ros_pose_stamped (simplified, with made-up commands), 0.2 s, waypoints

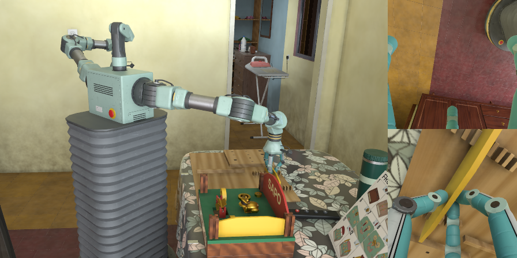R 444 -564 71, 0 0 -100, -73 68 0, 9, tips 0 -15 147, 12 6 147, -7 5 148. L 361 502 338, 0 0 -100, 0 -100 0, 142, tips 0 82 147, 71 -41 147, -71 -41 147. Base. Camera -886 -1298 737, 70 65 -30, 68 -73 1
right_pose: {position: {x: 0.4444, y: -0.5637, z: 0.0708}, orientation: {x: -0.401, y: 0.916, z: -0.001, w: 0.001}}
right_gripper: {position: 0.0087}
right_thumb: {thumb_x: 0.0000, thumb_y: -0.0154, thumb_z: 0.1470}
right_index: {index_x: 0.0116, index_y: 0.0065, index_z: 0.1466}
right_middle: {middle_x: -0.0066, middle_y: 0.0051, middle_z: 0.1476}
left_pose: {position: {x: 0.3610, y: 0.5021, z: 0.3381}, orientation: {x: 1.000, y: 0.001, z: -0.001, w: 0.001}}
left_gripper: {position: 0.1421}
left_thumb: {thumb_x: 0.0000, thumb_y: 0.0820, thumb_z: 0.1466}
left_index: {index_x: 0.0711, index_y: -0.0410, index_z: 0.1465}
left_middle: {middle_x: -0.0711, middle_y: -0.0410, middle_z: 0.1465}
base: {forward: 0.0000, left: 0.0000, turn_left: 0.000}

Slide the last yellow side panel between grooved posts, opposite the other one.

right_pose: {position: {x: 0.4443, y: -0.5634, z: 0.0803}, orientation: {x: -0.401, y: 0.916, z: -0.001, w: 0.001}}
right_gripper: {position: 0.0093}
right_thumb: {thumb_x: 0.0000, thumb_y: 0.0057, thumb_z: 0.1356}
right_index: {index_x: -0.0123, index_y: -0.0069, index_z: 0.1300}
right_middle: {middle_x: 0.0154, middle_y: -0.0092, middle_z: 0.1291}
left_pose: {position: {x: 0.3613, y: 0.5020, z: 0.3381}, orientation: {x: 1.000, y: 0.001, z: 0.000, w: 0.001}}
base: {forward: 0.0001, left: 0.0001, turn_left: 0.001}
